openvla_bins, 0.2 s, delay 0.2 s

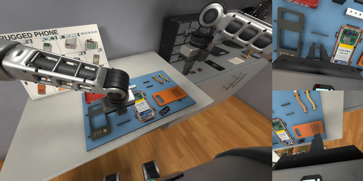R 223 -84 442, 0 68 74, 91 -30 28, 0. L -72 86 429, -11 49 87, 91 -30 28, 16. Base. Head -15 47. Camera 410, 0 -68 -74

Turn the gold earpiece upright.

128 128 128 128 128 128 0 128 128 129 102 136 121 32 128 128 128 128 128
